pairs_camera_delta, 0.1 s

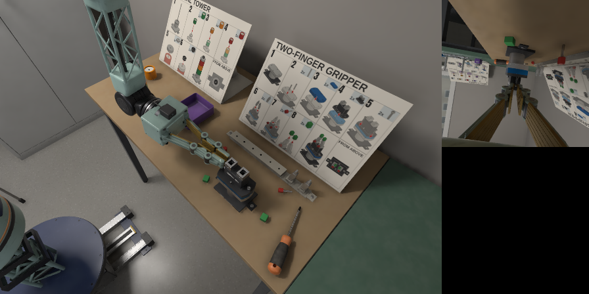R -3 29 684, 80 54 -27, 60 -64 48, 9. Base. Camera 687, -1 -60 -80

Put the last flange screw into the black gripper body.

position x=+0 y=+4 z=+5 rotation rx=+0.1 ry=-0.1 rz=+0.0 grip=-9 | base forward=+0 left=+0 turn_left=+0.0
